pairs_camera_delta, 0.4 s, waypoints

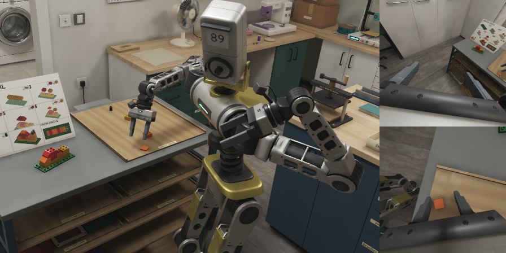R -225 39 1806, -21 97 13, -92 -24 30, 54. L 94 22 1097, -89 40 22, 7 -35 93, 110. Base. Camera 985, 7 -88 -47

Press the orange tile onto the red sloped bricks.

R: position x=+28 y=+10 z=+18 rotation rx=+0.0 ry=-0.8 rz=-0.9 | L: position x=+0 y=+0 z=+0 | base forward=+0 left=+0 turn_left=+0.0
